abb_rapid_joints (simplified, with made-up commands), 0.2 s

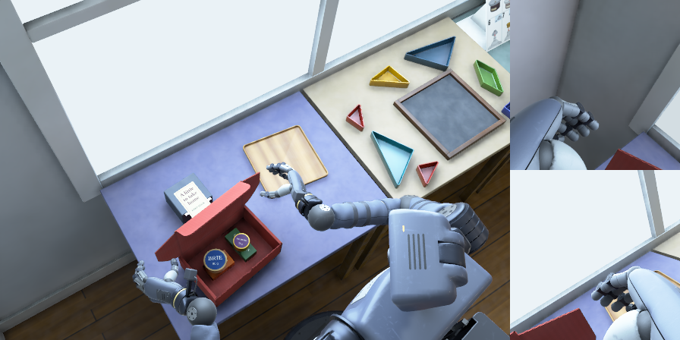R joints 24 23 -53 119 -29 -84 130, 554 -83 221, 75 43 -51, 54 -84 9, 70, tips 15 4 125, 21 89 126, 4 89 126, -13 90 122, -28 92 108. L joints 2 51 -14 121 2 -54 120, 565 321 224, 71 -44 -55, -56 -83 -5, 70, tips 15 -4 125, 21 -89 126, 4 -89 125, -12 -90 122, -28 -91 109. Torso joints 737. Base. Camera 63 472 1603, 34 -35 -87, -68 -74 3
T_ROB_R: MoveAbsJ [23.9,23.4,-53.0,119.3,-29.1,-83.6,130.2], v10, fine, tool0;
T_ROB_R: g_MoveTo 69.9;
T_ROB_R: Set_thumb [15.1,4.3,124.7];
T_ROB_R: Set_index [20.6,89.2,125.8];
T_ROB_R: Set_middle [4.2,89.2,125.6];
T_ROB_R: Set_ring [-12.8,89.7,121.7];
T_ROB_R: Set_little [-27.7,91.8,108.3];
T_ROB_L: MoveAbsJ [1.7,51.0,-13.7,121.1,1.9,-53.8,119.9], v10, fine, tool0;
T_ROB_L: g_MoveTo 70.1;
T_ROB_L: Set_thumb [15.1,-4.3,124.8];
T_ROB_L: Set_index [21.0,-89.4,125.5];
T_ROB_L: Set_middle [4.1,-89.4,125.4];
T_ROB_L: Set_ring [-12.4,-90.3,121.6];
T_ROB_L: Set_little [-27.6,-91.3,108.5];
Set_torso [736.7];
Set_base [0.0,0.0,0.0];

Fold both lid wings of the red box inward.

T_ROB_R: MoveAbsJ [23.8,21.4,-50.5,113.7,-26.9,-79.4,135.0], v150, fine, tool0;
T_ROB_R: g_MoveTo 69.4;
T_ROB_R: Set_thumb [15.1,4.4,124.8];
T_ROB_R: Set_index [20.5,89.4,125.8];
T_ROB_R: Set_middle [4.2,89.4,125.6];
T_ROB_R: Set_ring [-12.8,89.9,121.7];
T_ROB_R: Set_little [-27.7,91.4,108.4];
T_ROB_L: MoveAbsJ [2.8,43.6,-14.9,117.6,-3.0,-53.5,123.1], v150, fine, tool0;
T_ROB_L: Set_thumb [15.2,-3.6,124.7];
T_ROB_L: Set_index [21.0,-89.1,125.8];
T_ROB_L: Set_middle [4.0,-89.6,125.4];
T_ROB_L: Set_ring [-12.5,-90.1,121.6];
T_ROB_L: Set_little [-28.0,-91.8,108.1];
Set_base [0.1,0.0,0.0];
